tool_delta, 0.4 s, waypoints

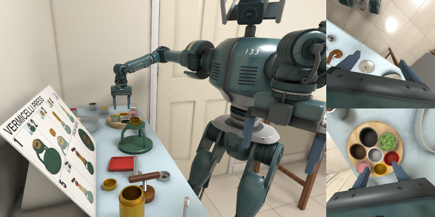R -221 331 1024, 0 100 0, -97 0 -24, 64. L 241 201 347, 0 100 0, 67 0 -74, 110. Base. Camera 417, 1 31 95, 100 -4 0

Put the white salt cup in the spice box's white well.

R378423512500500520500 L500500500 B500500500
